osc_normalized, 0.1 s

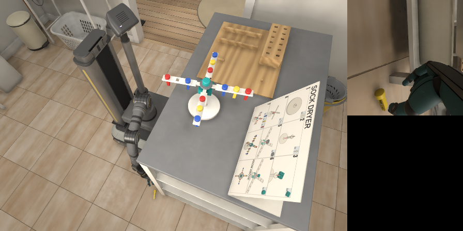R 262 -413 77, 18 -54 -82, 95 32 0, 25, tips 13 13 105, 13 65 105, 5 36 62. Base. Camera 646 -605 1717, -26 43 -87, 91 40 -7

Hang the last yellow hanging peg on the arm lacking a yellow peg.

[0.014, 0.013, -0.041, 0.000, 0.000, 0.000, 0.39, -0.001, -0.014, 0.000, 0.000, 0.000, 0.000, 0.000, 0.000, 0.000, 0.000, 0.000, 0.000]
